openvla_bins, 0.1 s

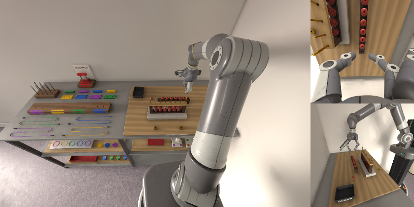R 224 -114 879, 0 61 80, -2 -80 61, 37, tips 0 -31 176, 30 125 157, 0 29 178, -30 123 158. Base. Camera 774, 0 -65 -76

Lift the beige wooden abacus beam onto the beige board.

120 126 115 128 128 128 62 128 128 128 128 128 128 128 128 128 128 128 128 128 128 128
